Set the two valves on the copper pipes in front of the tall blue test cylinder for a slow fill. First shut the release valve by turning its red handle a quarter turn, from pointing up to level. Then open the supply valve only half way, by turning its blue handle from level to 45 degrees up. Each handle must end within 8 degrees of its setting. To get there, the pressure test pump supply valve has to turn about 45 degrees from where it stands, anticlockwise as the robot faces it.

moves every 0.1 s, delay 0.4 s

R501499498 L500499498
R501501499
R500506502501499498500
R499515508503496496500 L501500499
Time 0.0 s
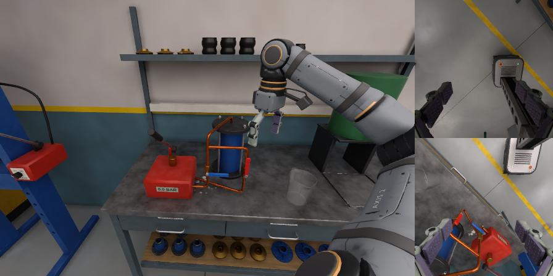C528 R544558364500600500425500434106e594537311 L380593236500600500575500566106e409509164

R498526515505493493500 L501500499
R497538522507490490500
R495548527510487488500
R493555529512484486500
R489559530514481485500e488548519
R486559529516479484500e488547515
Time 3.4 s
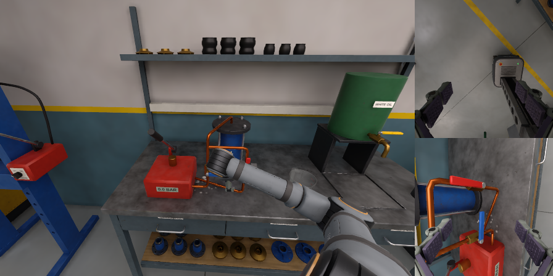C528 R525609386526570567498570428106e583590317 L380593236500600500575500566106e409509165

R525503499522488458500
R523502498520488457500
R521502498519489455500
R520502499519490454500
R519503501519491453500
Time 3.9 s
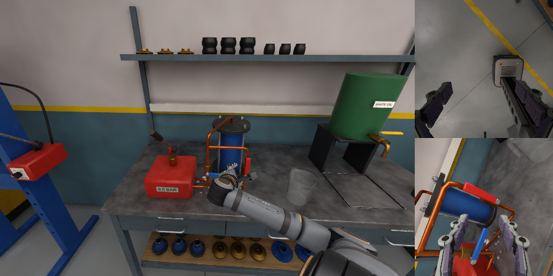C528 R533613390538535586537579452050e583604304 L380593236500600500575500566106e410509164

R517501505518491453500
R515499514517492454500
R513495524515492457500
R509491530510494470500
R506488531505497484492
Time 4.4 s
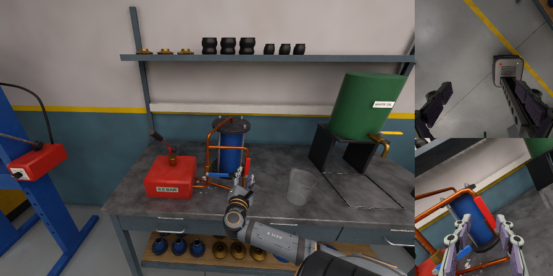C528 R541615391530486594585549480046e590605292 L380593236500600500575500566106e409509165

R503487525502499495500
R501489518501500499465
R500493509
hold
hold
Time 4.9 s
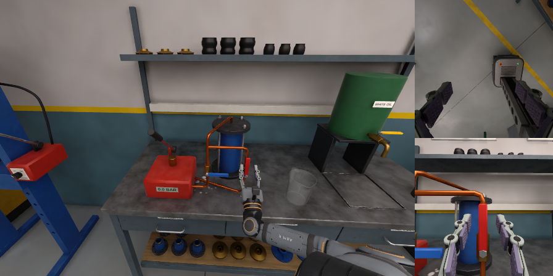C528 R546613400505458591600500494046e592600295 L380593236500600500575500566106e409509165

R502498499
hold
R503498499500500502493
R508498499500500508504
R515499498501500516500
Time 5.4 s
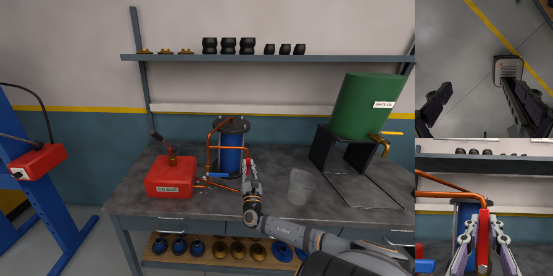C528 R546611405505458590600499494017e592600297 L380593236500600500575500566106e410509165

R524502498501501526500
R531505498502502535500
R533508497502502540500
R533512498502502541500 L504497498
R532515497502502541500 L504497499
R530518498502503541500
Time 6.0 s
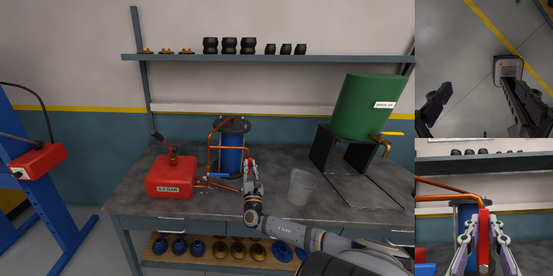C528 R549611404508458591599510496017e593599297 L381593236500600500575500566106e411509164

R527521498501503541500
R524524498501503541500
R521526498501502541500
R519528498501502541500
R516530498500502541500
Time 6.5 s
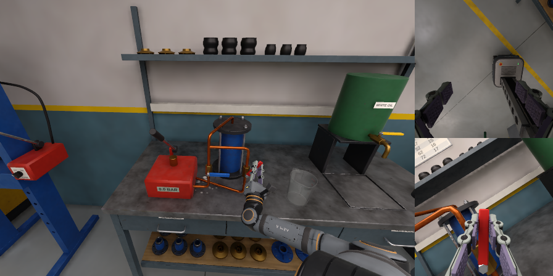C528 R559614404529466589580560498017e592601297 L381593236500600500575500566106e411509164

R513530499500502540500
R509528499499502536500 L503499501
R507525499499501529500
R505519499499501520500
hold
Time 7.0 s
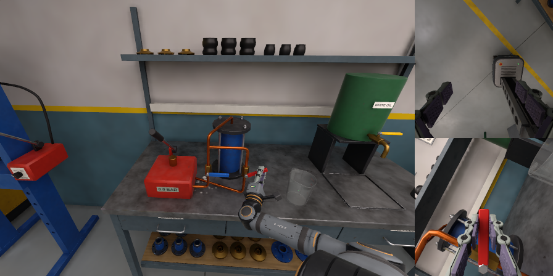C527 R564622404543483589537593500017e590603298 L380593236500600500575500566106e410509165

hold
hold
hold
R504508499498501502519
hold
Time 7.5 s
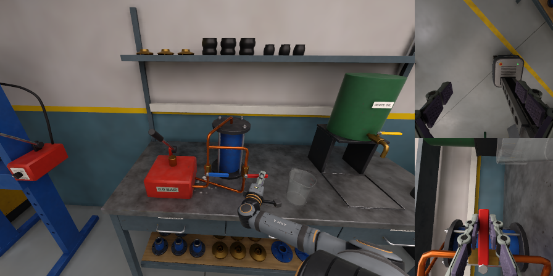C527 R565629405547497588502600502017e590602299 L380593236500600500575500566106e410509166

hold
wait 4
R503507499
hold
hold
R498498493499500501509
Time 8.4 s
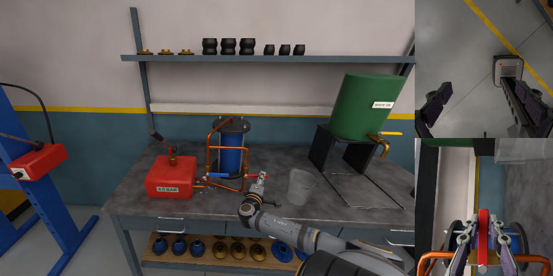C527 R565629404547498588501600502024e590602299 L380593236500600500575500566106e410508166

R492498485
R482498474500499500500
R471499465500497500500
R460498463500493500500
R451497470500486500500
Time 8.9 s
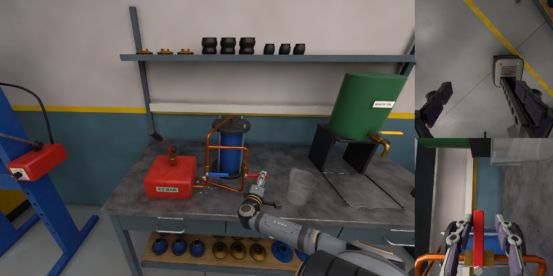C528 R565631403548500588500600500045e590602298 L380593236500600500575500566106e409508165

R446496480501481500500
R444497490501477500500
R443497498500477500500 L501499499
R441497504500478500500
R443496508500482500500
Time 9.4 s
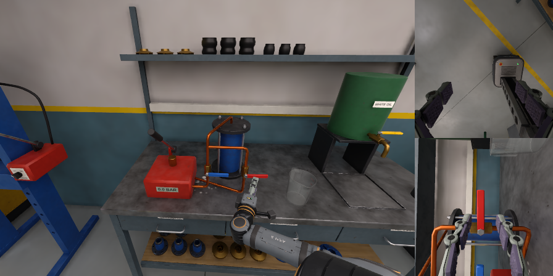C528 R550630391539501592500600499045e589607291 L380593236500600500575500566106e410508165

R450497509500487500500
R463497507500492500500
R479498504500495500500
hold
hold
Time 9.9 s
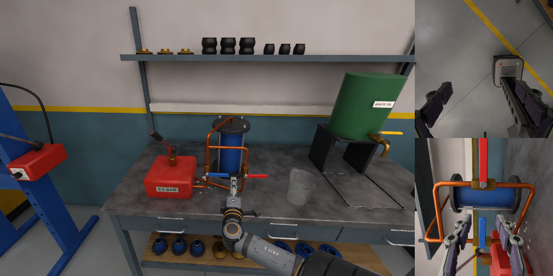C528 R527629391512500599500600500045e584614284 L380593236500600500575500566106e409508165

hold
hold
R500499500
hold
R500499506
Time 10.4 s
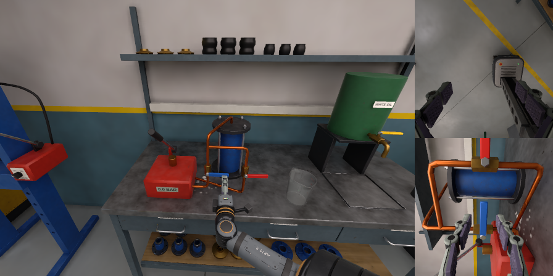C528 R520629393506500600500600500045e577620283 L380593236500600500575500566106e410508165

R500499516
R500499527
R501500532501500501500
R501500530501500501492
R502499523
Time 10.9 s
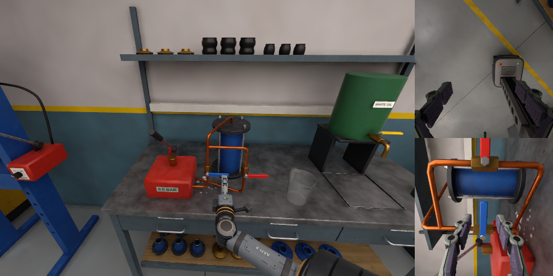C528 R520629394506500600500600500045e577620283 L380593236500600500575500566106e410508165

R502498515500500500466
hold
R501499502
hold
hold
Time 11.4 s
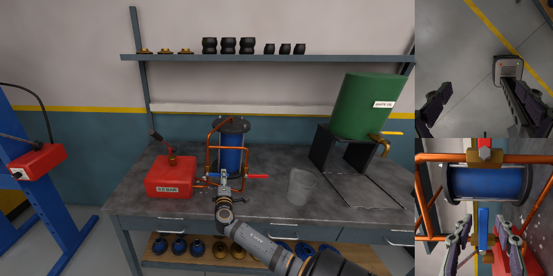C528 R520629405506499600500600501039e573620289 L380593236500600500575500566106e410508164

hold
R500496499500500497493
R500491499499500491504
R498484499499500482500
R496476499499500473500
R494471499500500468500
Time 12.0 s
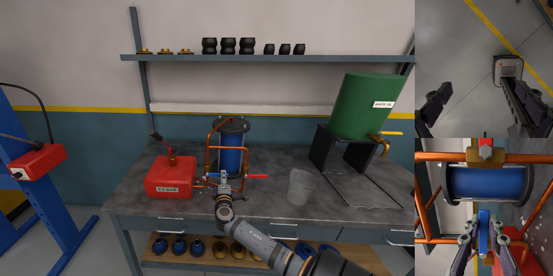C528 R520629407506500600500600500017e572620291 L380593236500600500575500566106e409508165

R491470500500499466500
R488471500500499465500
R486473500500499465500
R485476500501498468500
R485480500501498473500
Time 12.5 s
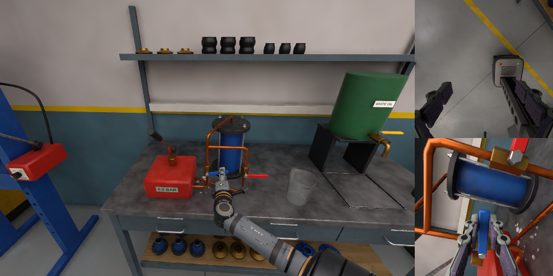C528 R519624406507502600527596496017e573618292 L380593235500600500575500566106e409508164

R488484500501498481500
R491489499501498488500
hold
hold
hold
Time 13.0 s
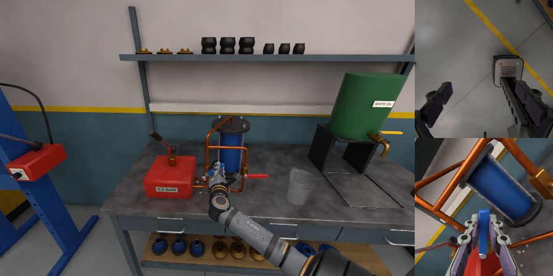C528 R514617407507501600565576494016e570619294 L380593236500600500575500566106e409509164

R495494499501499499519
hold
hold
R498497499501499499500
hold
R502499499
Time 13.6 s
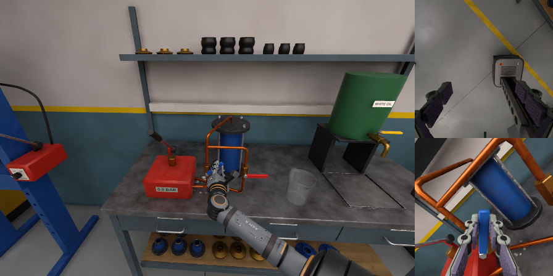C528 R514616407507501600570572494017e569619294 L380593236500600500575500566106e409508164

R502499498500500500514
R501499491 L501499498
R499499482500500500530
R498499469
R498498458500500500534
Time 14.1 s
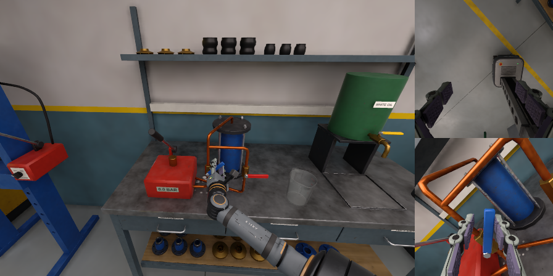C528 R513615407506500600570571496036e570619295 L380593236500600500575500566106e410508165

R498499450 L501499499
R498499447500500500515 L501499499
R499499449
R499499453
R499499462
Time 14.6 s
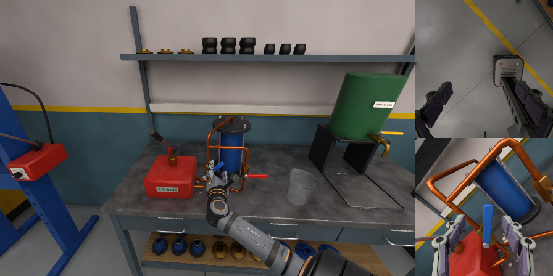C528 R513615399506500600570571496074e572620290 L380593235500600500575500566106e410509164

R499499471
R500499483
hold
hold
hold
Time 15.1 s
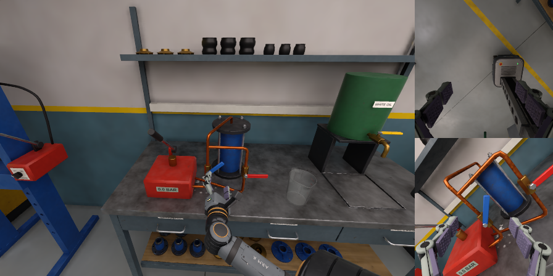C527 R512615379506500600571571496089e573624274 L380593236500600500575500566106e410508165

hold
R501499499
hold
hold
hold
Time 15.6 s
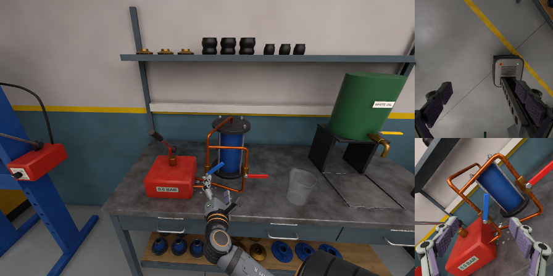C528 R511615375506500600570571496089e572625269 L380593236500600500575500566106e410508165

hold
hold
hold
hold
hold
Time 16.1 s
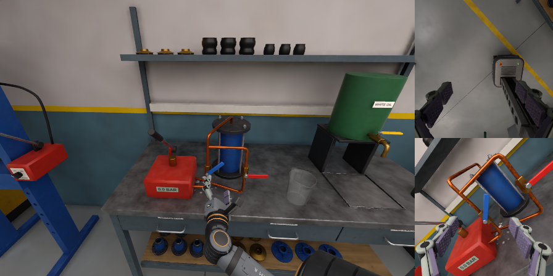C527 R511615375506500600571571496089e572625269 L380593236500600500575500566106e410508165

hold
hold
hold
hold
hold
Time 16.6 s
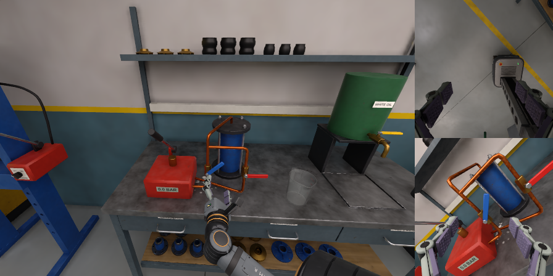C528 R511615375506500600571571496089e572625269 L380593236500600500575500566106e410508165

done
